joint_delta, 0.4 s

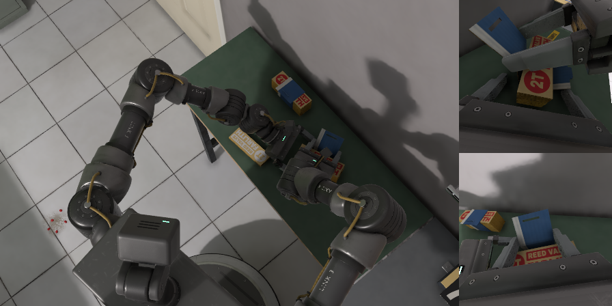R joints 102 -2 -125 103 -58 -52 5, 619 -9 71, 82 14 -56, 16 -99 0, 69. L joints 84 29 -118 91 -4 13 -105, 578 23 16, 14 -84 -52, -99 -17 0, 110. Torso joints 613. Base. Camera 123 -219 1400, 22 29 -93, 65 -76 -9

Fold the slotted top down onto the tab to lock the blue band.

R502499502498497508498519 L512501505497491510509442 B500500500
